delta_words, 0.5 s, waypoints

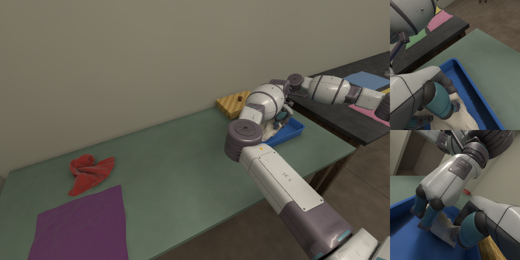R 400 701 911, -28 95 -12, -86 -31 -40, 0, tips 21 50 152, 28 69 155, 5 66 153. L 431 701 820, -28 95 -14, -86 -31 -40, 0, tips 23 -50 152, 31 -70 154, 6 -70 153. Base. Camera 773, -4 65 76, 100 5 0

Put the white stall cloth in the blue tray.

R right 11 down 13 away 6 tipnear 1 tipleft 2t502520492i500483493m500496498 L right 12 down 12 away 5 tipleft 2t502482493i499513495m501505498 B500500500
